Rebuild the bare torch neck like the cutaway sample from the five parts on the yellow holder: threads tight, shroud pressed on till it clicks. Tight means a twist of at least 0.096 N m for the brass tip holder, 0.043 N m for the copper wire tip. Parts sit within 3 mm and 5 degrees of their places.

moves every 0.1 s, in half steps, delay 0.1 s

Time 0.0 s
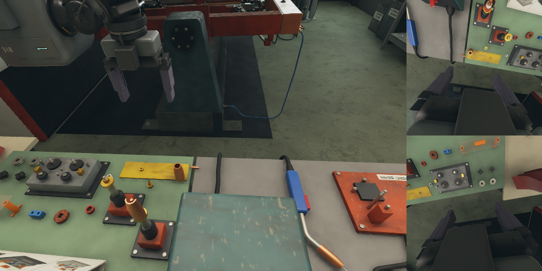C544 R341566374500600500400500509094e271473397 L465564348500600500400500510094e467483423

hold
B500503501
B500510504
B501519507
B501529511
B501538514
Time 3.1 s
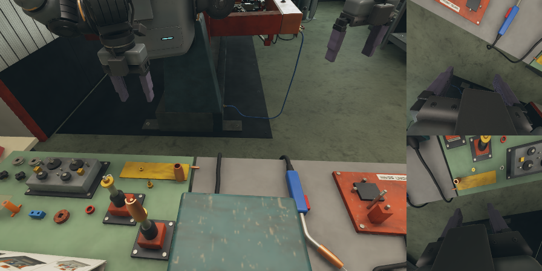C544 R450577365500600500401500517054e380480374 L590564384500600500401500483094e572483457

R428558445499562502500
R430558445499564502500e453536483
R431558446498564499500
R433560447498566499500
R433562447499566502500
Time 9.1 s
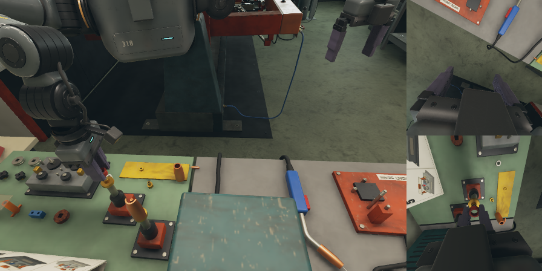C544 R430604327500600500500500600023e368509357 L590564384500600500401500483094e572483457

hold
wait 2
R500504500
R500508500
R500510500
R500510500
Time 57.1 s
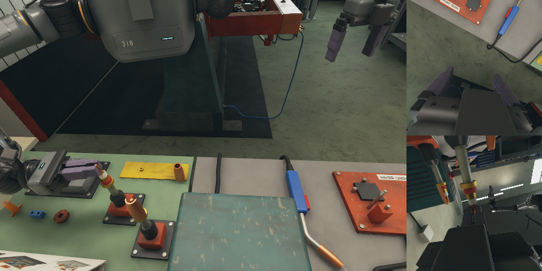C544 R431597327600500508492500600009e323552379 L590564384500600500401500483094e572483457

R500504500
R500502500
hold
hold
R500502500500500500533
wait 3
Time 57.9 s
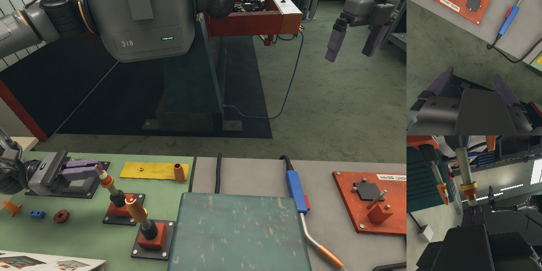C544 R431597327600500508492500600013e324552379 L590564384500600500401500483094e572483457

hold
hold
hold
hold
R502502501489500515500
R503502499479498533500
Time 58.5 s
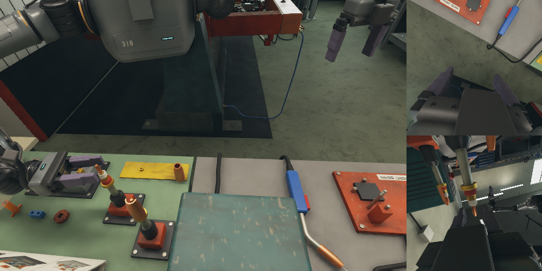C544 R431598327600502508492501600042e323550379 L590564384500600500401500483094e572483457

R499502497470494547500
R500506500464492558500
R502506501462486565500e510426489
R499506502460478571500
R499506502461474574500
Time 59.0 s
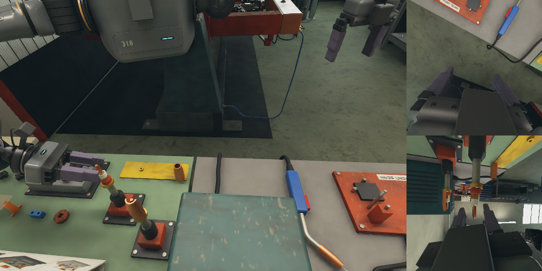C544 R432599327585553507476526594042e326529376 L590564385500600500401500483094e572483457

R498506499465470575500
R498506499471466575500
R500502500476464574500
R500502500483466566500
R500502500490470556500
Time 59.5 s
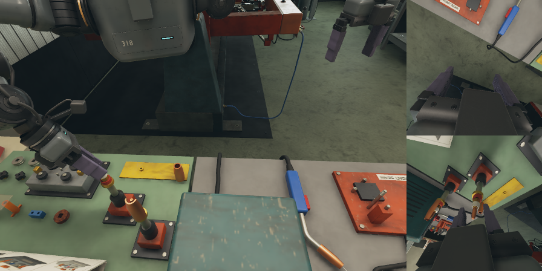C544 R431600327535594503435522573042e348508366 L590564384500600500401500483094e572483457

R499502502495478542500
R500500500497484528500
R500500500499492516500
hold
hold
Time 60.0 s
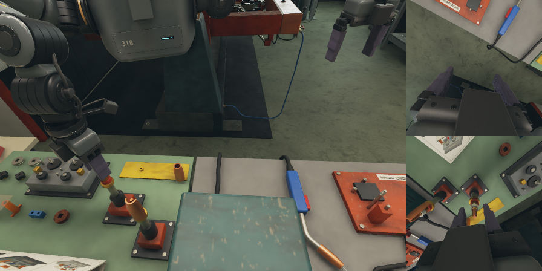C544 R430600327500600500418500558042e372497362 L590564384500600500401500483094e572483457

hold
hold
hold
R499502502500500500460
R499502502500500500460
R500500500500500500460
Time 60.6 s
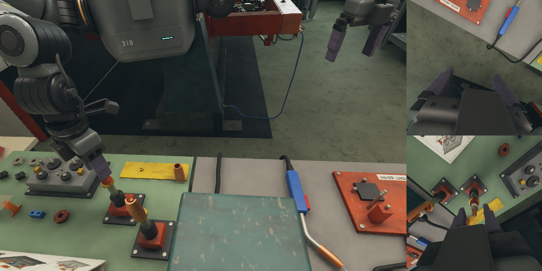C544 R430600327500600500418500558039e372497361 L590564384500600500401500483094e572483457

R500500500500500500461
hold
hold
R500500500
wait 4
R500502500
R500504500500508500500
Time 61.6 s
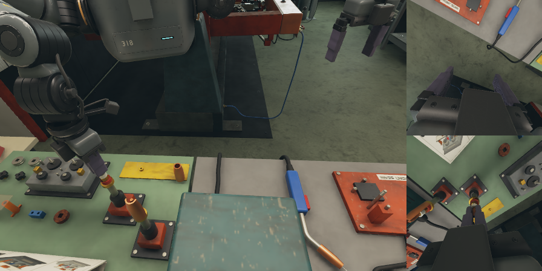C544 R430600327500600500418500558009e372497361 L590564384500600500401500483094e572483457

R500504500500550500500
R500504500500594500500
R500504500500612500500e490522492
R500504500500616500500
R500504500498616499500
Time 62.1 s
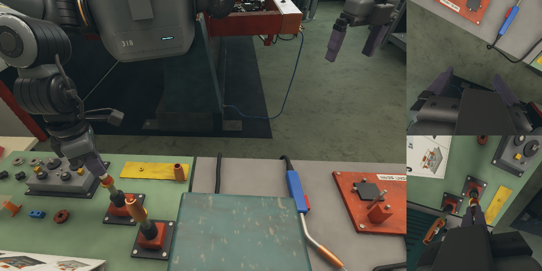C544 R430600327500600500465500594009e370501360 L590564384500600500401500483094e572483457

R500504500498618499500
R500504500500618500500e492522491
R500504500500616500500
R500504500500616500500
R500504500500618500500e501506498
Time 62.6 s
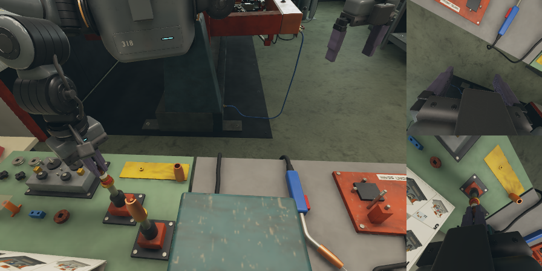C544 R430600327500600500576500565009e367509357 L590564384500600500401500483094e572483457

R500504500500618500500e502498501
R500504500500616500500e499508497
R500504500500616500500e500502500
R500504500500618500500
R500504500499618502500e503500499
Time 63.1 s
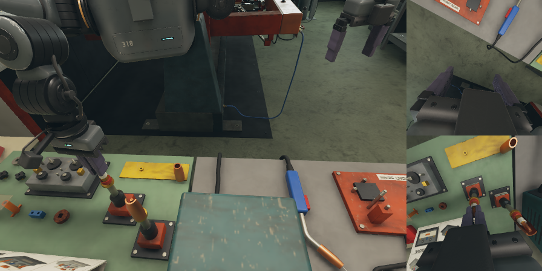C544 R430600327500600500592500460009e367509357 L590564384500600500401500483094e572483457

R500504500500618500500e502496501
R500504500500616500500e500498500
R500504500500616500500e502498501
R500504500500618500500
R500502500500618500500e503502499
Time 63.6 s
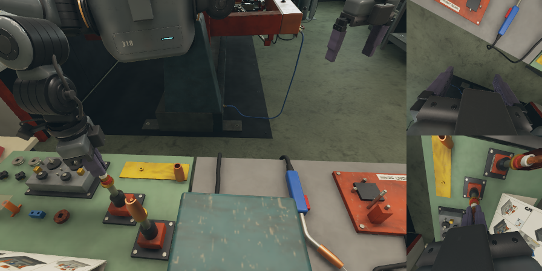C544 R430600327500600500515500401009e367508358 L590564384500600500401500483094e572483457

R500502500500618500500e502498501
R500502500500614500500e502498501
R500502500500600500500e502496501
R500502500500582500514
R500502500500548500508
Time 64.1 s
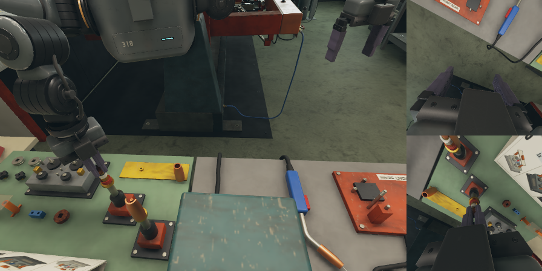C544 R430600327500600500416500446009e367508357 L590564384500600500401500483094e572483457

hold
R500502500500502500500
hold
hold
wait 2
R500500500500450500500e505488504
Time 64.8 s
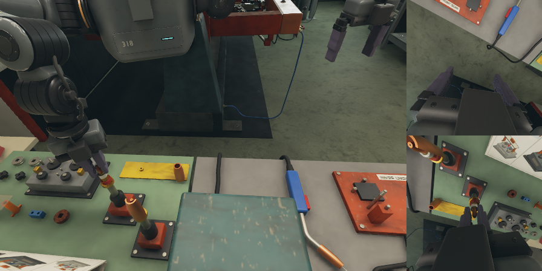C544 R430601327500600500409500458017e367509357 L590564384500600500401500483094e572483457

R500500500500400500500
R500498500500386500500e510476508
R502498501500384500500
R500500500500384500500e511474510
R499502502500384500500
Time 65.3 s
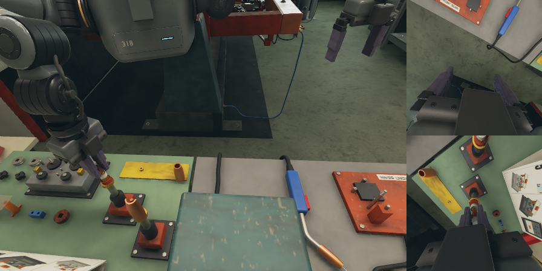C544 R431600327500600500469500405017e369504359 L590564384500600500401500483094e572483457

R500500500500384500500
R500498500500384500500e505490504
R500498500500384500500
R498500499500386500500e500500500
R500500500500386500500
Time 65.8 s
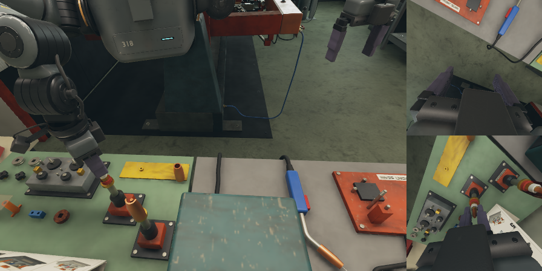C544 R430601327500600500579500439017e371500361 L590564384500600500401500483094e572483457

R500500500500384500500e496504499
R500500500500384500500
R501500498500384500500e496504499
R501500498500384500500
R500500500500384500500e500500500
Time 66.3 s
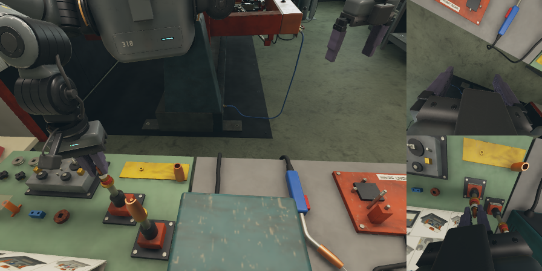C544 R431601327500600500590500544017e371500360 L590564384500600500401500483094e572483457

R499500502500384500500
R500500500500386500500e498502499
R500500500500384500500
R500500500500384500500e498502499
R500500500500384500500
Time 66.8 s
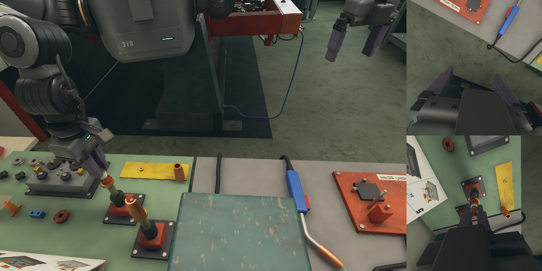C544 R430601327500600500499500600017e371500361 L590564384500600500401500483094e572483457

R500500500502388501500e499504497
R500500500502400501500
R500500500500418500483e500500500
R500500500500452500500
hold
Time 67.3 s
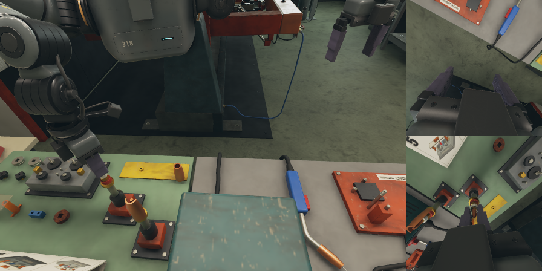C544 R430601327500600500420500560017e371500361 L590564384500600500401500483094e572483457

R501500498500498500500
hold
R500500500
hold
hold
R500500500500550500500
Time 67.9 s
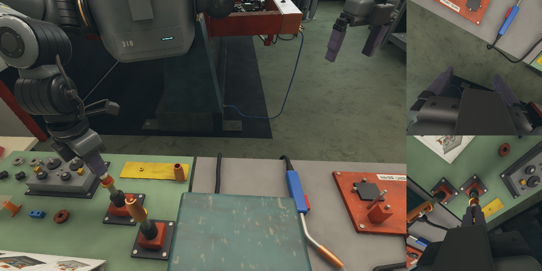C544 R430601327500600500418500558009e371500361 L590564384500600500401500483094e572483457

R500500500500600500500
R500500500500614500500
R500500500500614500500e489518494
R500500500500616500500
R500500500500616500500
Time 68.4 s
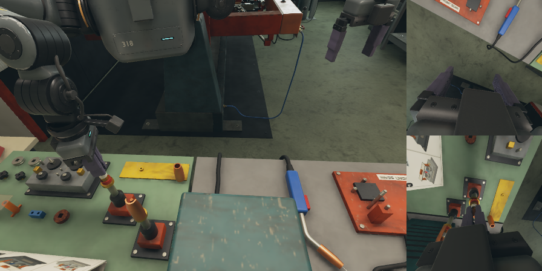C544 R430601327500600500498500600009e368506358 L590564384500600500401500483094e572483457

R500500500500616500500
R500500500500616500500e498502499
R500500500500616500500e501494503
R500500500499616502500
R500500500499616502500e500500500
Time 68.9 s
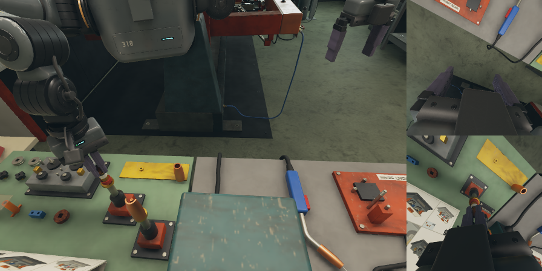C544 R430601327500600500589500545009e367509357 L590564384500600500401500483094e572483457

R500500500500616500500
R500500500500614500500e502494501
R500500500500614500500e504492501
R500500500499616502500
R500500500500616500500e502500501
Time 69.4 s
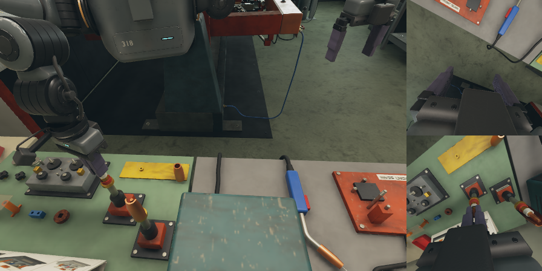C544 R430601327500600500580500440009e367509357 L590564384500600500401500483094e572483457

R500500500500616500500
R500500500500616500500e502498501
R500500500500616500500e504494501
R500500500500616500500e503500499
R500500500500616500500e502498501
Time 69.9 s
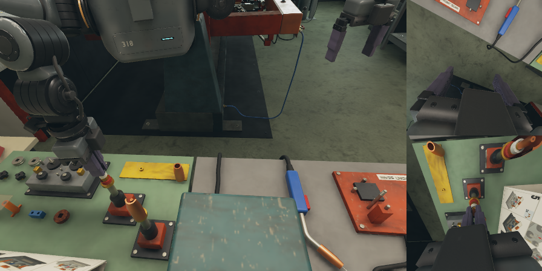C544 R430601327500600500480500402009e367509357 L590564384500600500401500483094e572483457

R500500500500612500500
R500500500500600500500e497512497
R500500500500582500514e501502498
R500500500500548500508
R500500500500516500500
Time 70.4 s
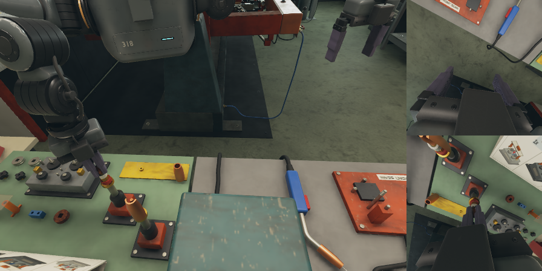C544 R430601327500600500410500456009e367510357 L590564384500600500401500483094e572483457

hold
hold
hold
hold
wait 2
R500500500500450500500e505488504
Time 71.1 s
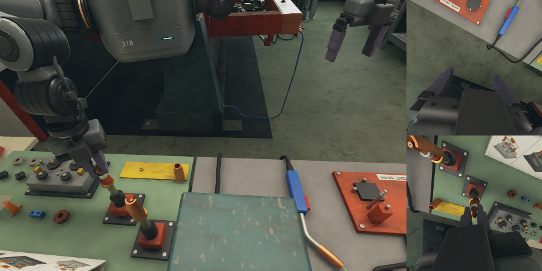C544 R430601327500600500409500458017e367510357 L590564384500600500401500483094e572483457

R500500500500400500500
R502500501500386500500e510478508
R502500501500384500500
R500500500500384500500e512476508
R497500501500384500500
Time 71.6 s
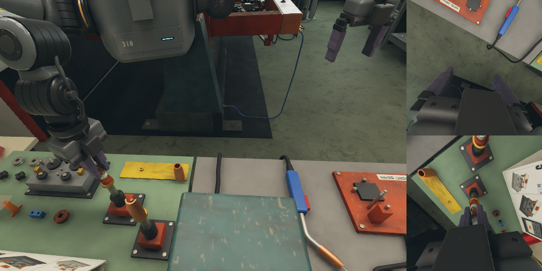C544 R431601327500600500480500402017e369504359 L590564384500600500401500483094e572483457

R500500500500384500500
R500500500500384500500
R500498500500386500500e505490504
R500500500500386500500e500502500
R500500500500384500500
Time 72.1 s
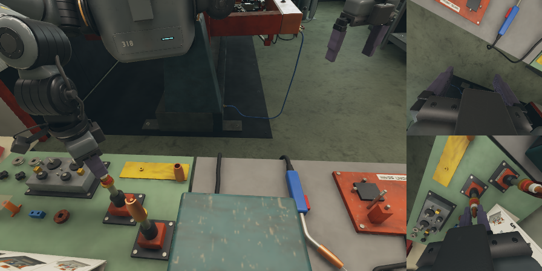C544 R430601327500600500579500439017e371501360 L590564384500600500401500483094e572483457

R500500500500384500500e502496501
R500500500500384500500e499502497
R500500500500384500500
R500500500500384500500e498502499
R501500498500384500500
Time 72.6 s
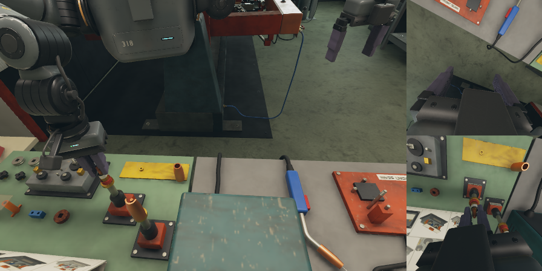C544 R430601327500600500589500545017e371500360 L590564384500600500401500483094e572483457

R500500500500384500500e498504499
R500500500500384500500
R500500500500386500500e496504499
R500498500500384500500
R500500500502384501500e498500499
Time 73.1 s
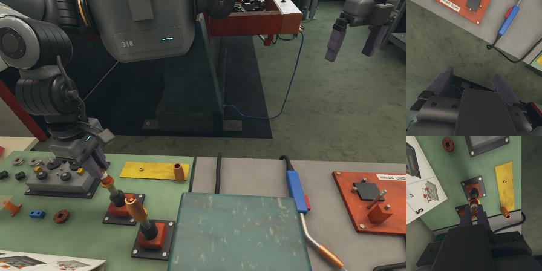C544 R431601327500600500499500600017e371500361 L590564384500600500401500483094e572483457

R500500500502386501500
R500500500500400500500
R500500500500418500484
R500500500500452500500
hold
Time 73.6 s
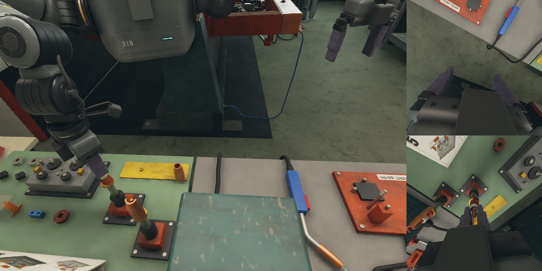C544 R430601327500600500420500560017e372498361 L590564384500600500401500483094e572483457

hold
hold
hold
hold
hold
R500500500500550500500
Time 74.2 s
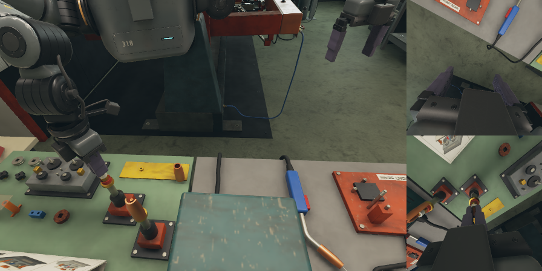C544 R430601327500600500419500558009e372498361 L590564384500600500401500483094e572483457

R500500500500600500500
R500500500500614500500
R500500500501614498500
R500500500501616498500e489520494
R500502500500616500500
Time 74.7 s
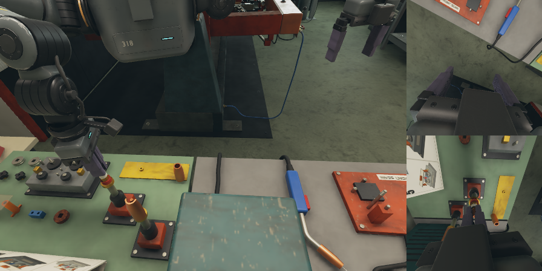C544 R431601327500600500510500600009e369504359 L590564384500600500401500483094e572483457

R500502500500616500500
R500502500500614500500
R499502502500614500500e492520493
R499502502500616500500e498500499
R499502502500616500500e502498501
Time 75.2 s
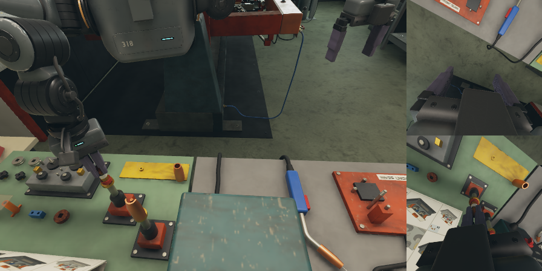C544 R430601327500600500594500535009e367508357 L590564384500600500401500483094e572483457

R499502502500616500500e502498501
R499502502500616500500e502498501
R501502503500616500500
R501502503500616500500e500500500
R502502501500616500500
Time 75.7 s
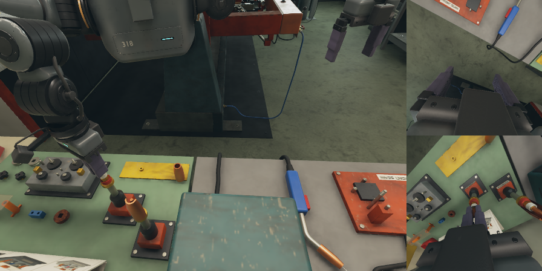C544 R430601327500600500572500431009e367509357 L590564384500600500401500483094e572483457

R502502501500616500500e503502499
R502502501500616500500e504494501
R502502501500614500500
R502502501500616500500e502498501
R502502501500616500500
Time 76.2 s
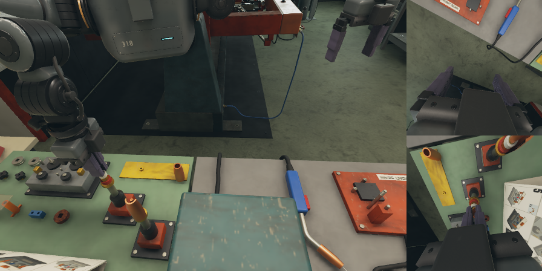C544 R430601327500600500470500405009e367509357 L590564384500600500401500483094e572483457

R502502501500612500500e500500500
R502502501500602500500e504494501
R502502501500582500514
R500502500500548500508
hold
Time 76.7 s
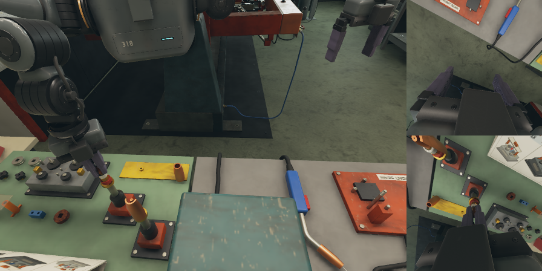C544 R430601327500600500409500458009e367509357 L590564384500600500401500483094e572483457

hold
hold
hold
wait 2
R500500500500450500500e505486504
R500500500500400500500
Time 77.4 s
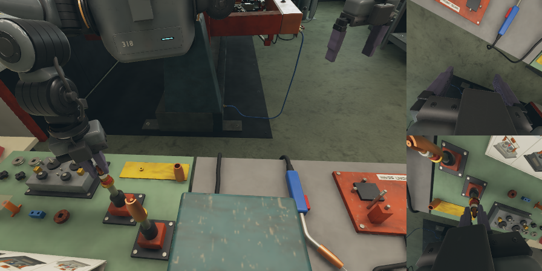C544 R430601327500600500412500453017e367508357 L590564384500600500401500483094e572483457

R500498500500386500500
R502500501500386500500e512476508
R500500500500384500500
R500498500500384500500
R500500500500384500500e514476509
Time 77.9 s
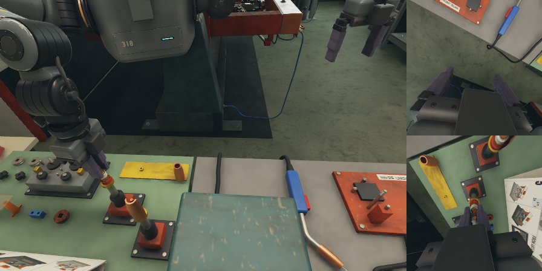C544 R430601327500600500502500400017e369503359 L590564384500600500401500483094e572483457

R500500500500384500500e507488504
R500500500500386500500
R498500499500386500500e498502499
R500500500500384500500
R500500500500384500500e498504499
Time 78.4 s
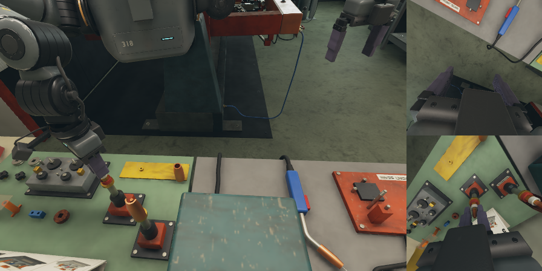C544 R430601327500600500591500458017e371500360 L590564384500600500401500483094e572483457

R500500500500384500500
R500500500500384500500e500500500
R500500500500384500500
R500500500500384500500e498502499
R500500500500384500500
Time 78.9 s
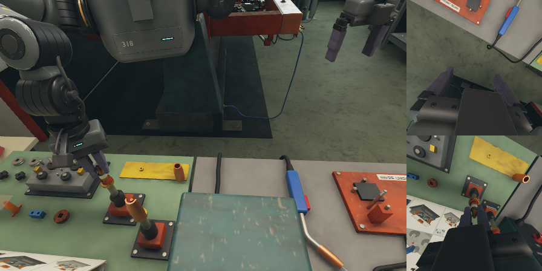C544 R430601327500600500577500563017e371500360 L590564384500600500401500483094e572483457

R500500500500386500500e498502499
R501498498500384500500
R501500498500384500500e499504497
R500500500500384500500
R499500502502386501500
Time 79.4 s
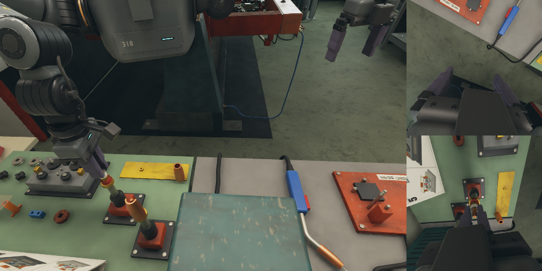C544 R431601327500600500477500597017e371500360 L590564384500600500401500483094e572483457

R500500500502400501500
R501500498500420500483
R500500500500452500500
hold
hold
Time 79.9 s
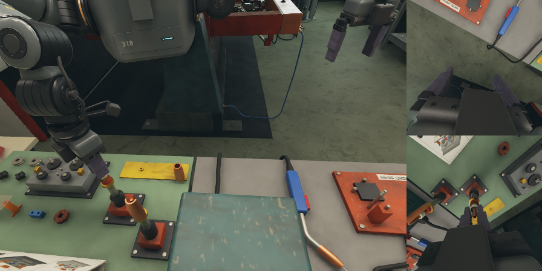C544 R430601327500600500418500558016e373497362 L590564384500600500401500483094e572483457

hold
hold
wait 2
R500500500500550500500
R500500500500598500500
R500500500500614500500
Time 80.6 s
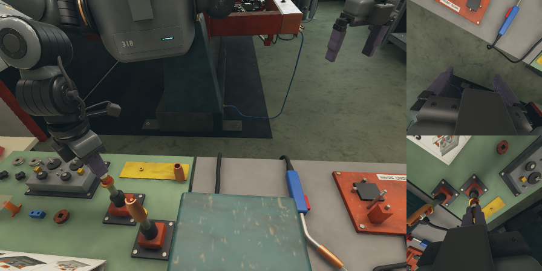C544 R430601327500600500437500578009e371499361 L590564384500600500401500483094e572483457

R500500500500616500500
R500500500500616500500
R500500500500616500500
R500500500500616500500e491518495
R500500500500614500500
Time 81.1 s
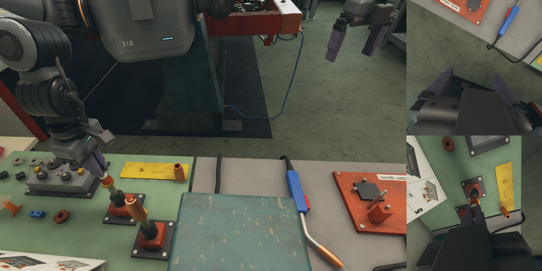C544 R430601327500600500542500591009e368506358 L590564384500600500401500483094e572483457

R500500500500614500500
R500500500500616500500e497508497
R499500502500616500500e502496501
R499500502500616500500
R499500502500616500500e502498501
